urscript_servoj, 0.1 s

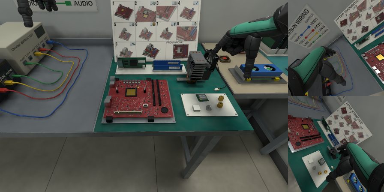R joints 89 72 -57 112 86 -71 9, 537 -254 178, 4 0 -100, 87 49 3, 72, tips 15 -12 123, 15 105 124, 6 44 75, -10 40 68, -22 39 61. L joints 109 52 -59 98 72 -98 40, 572 233 299, 0 0 -100, -100 0 0, 96, tips 15 12 123, 21 -106 124, 4 -106 125, -13 -107 122, -28 -104 102. Torso joints 162. Base. Camera 190 -2 403, 70 -2 -72, -2 -100 1
servoj([1.5532, 1.2619, -0.9913, 1.9620, 1.5009, -1.2445, 0.1655]) # right
rq_move(64) # right
set_thumb([0.015, -0.012, 0.123]) # right
set_index([0.015, 0.105, 0.124]) # right
set_middle([0.006, 0.044, 0.075]) # right
set_ring([-0.010, 0.040, 0.068]) # right
set_little([-0.022, 0.039, 0.061]) # right
servoj([1.8988, 0.9075, -1.0259, 1.7166, 1.2563, -1.7054, 0.6966]) # left
rq_move(0) # left
set_thumb([0.015, 0.012, 0.123]) # left
set_index([0.021, -0.106, 0.124]) # left
set_middle([0.004, -0.106, 0.125]) # left
set_ring([-0.013, -0.107, 0.122]) # left
set_little([-0.028, -0.104, 0.102]) # left
set_torso([0.162])
set_base([0.000, 0.000, 0.0000])

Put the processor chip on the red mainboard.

servoj([1.5162, 1.2594, -1.0192, 1.9958, 1.3998, -1.2083, 0.2863]) # right
rq_move(93) # right
set_thumb([0.015, -0.004, 0.125]) # right
set_index([0.015, 0.096, 0.125]) # right
set_ring([-0.010, 0.041, 0.066]) # right
set_little([-0.021, 0.039, 0.060]) # right
servoj([1.8987, 0.9068, -1.0263, 1.7154, 1.2560, -1.7051, 0.6961]) # left
set_base([0.000, 0.000, 0.0002])
